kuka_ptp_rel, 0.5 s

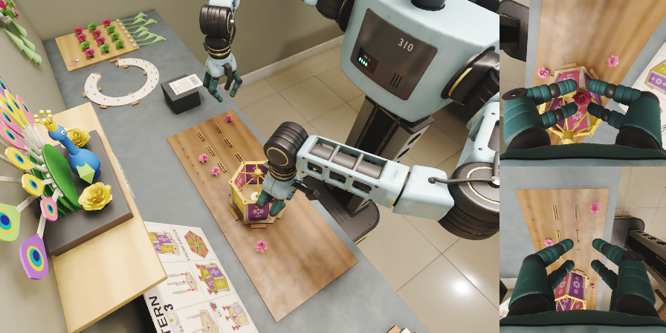R joints 106 70 -106 117 -86 87 46, 423 -287 210, 0 0 -100, -100 1 0, 25, tips 19 -20 131, 19 21 131, -19 21 131, -19 -21 131. L joints 91 29 -98 94 -91 84 85, 478 91 158, 0 3 -100, 94 34 1, 11, tips 19 13 109, 19 -14 109, -19 -14 109, -19 14 109. Torso joints 733. Base. Camera 709 322 789, -30 -47 -83, -85 53 0

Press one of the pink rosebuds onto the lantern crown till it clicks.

R: GRIP(25.5)
L: PTP_REL {A1 -1.10, A2 0.73, A3 -0.07, A4 0.26, A5 -0.46, A6 -1.64, A7 -0.45}
L: GRIP(0.0)
L: SET_thumb({thumb_x 0.0, thumb_y -6.2, thumb_z 0.0})
L: SET_index({index_x 0.0, index_y 7.1, index_z 0.0})
L: SET_middle({middle_x 0.0, middle_y 7.2, middle_z 0.0})
L: SET_ring({ring_x 0.0, ring_y -7.1, ring_z 0.0})
